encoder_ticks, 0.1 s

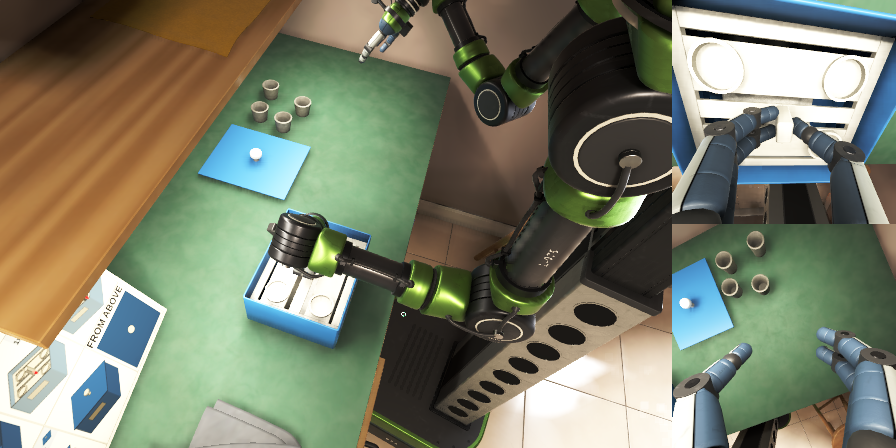R joints 33 10 108 51 -109 78, 535 -384 265, 39 -2 -92, -13 -99 -4, 71, tips 0 -45 146, 12 44 147, -12 43 147. L joints 11 -12 109 45 -97 95, 390 193 115, -1 -8 -100, 17 -98 8, 10, tips 0 13 144, 12 -14 146, -12 -14 146. Torso joints 760. Base. Camera 183 618 934, 21 -54 -81, -88 -47 9
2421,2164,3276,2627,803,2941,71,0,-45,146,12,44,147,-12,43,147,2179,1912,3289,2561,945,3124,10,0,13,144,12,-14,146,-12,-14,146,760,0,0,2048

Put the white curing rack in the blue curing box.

2421,2165,3275,2627,803,2940,72,0,-45,146,12,44,147,-12,44,147,2163,1896,3260,2541,1001,3089,0,0,-4,136,12,5,138,-12,4,137,760,0,0,2048
